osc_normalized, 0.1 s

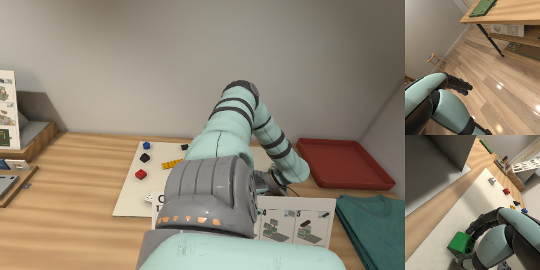R -128 -510 830, 0 0 -100, 100 1 0, 32, tips 12 17 105, 20 61 105, 6 62 105. L 306 152 921, -5 0 -100, -100 0 5, 81, tips 13 10 103, 18 -89 104, 3 -89 105. Base. Head -84 38. Camera 33 -88 1446, 4 -78 -62, -99 -11 6

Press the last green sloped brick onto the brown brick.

[-0.002, -0.003, 0.009, 0.000, 0.000, 0.000, 0.37, 0.000, 0.000, 0.000, 0.000, -0.010, 0.000, 0.000, -0.006, 0.000, 0.000, 0.000, 0.000, 0.000, 0.000, 0.000, -1.00, 0.000, 0.000, 0.000, 0.000, 0.000, 0.000, 0.000, 0.000, 0.000, 0.000, 0.000, 0.000, 0.000, 0.000]
